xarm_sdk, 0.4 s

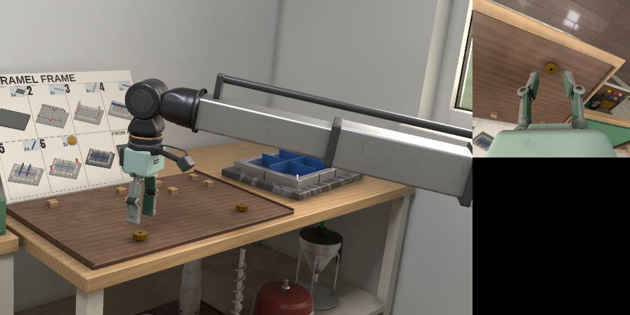R 801 497 69, 0 0 -100, -38 93 0, 46. Base. Camera -150 1242 521, 67 -70 -26, -70 -70 9
arm.set_servo_cartesian([801.2, 497.3, 68.6, -179.9, -0.1, -157.9])
arm.set_gripper_position(407)
base.move(0.0, 0.0, 0.0)

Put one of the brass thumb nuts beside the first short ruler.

arm.set_servo_cartesian([800.7, 496.6, 34.7, -179.9, -0.1, -157.9])
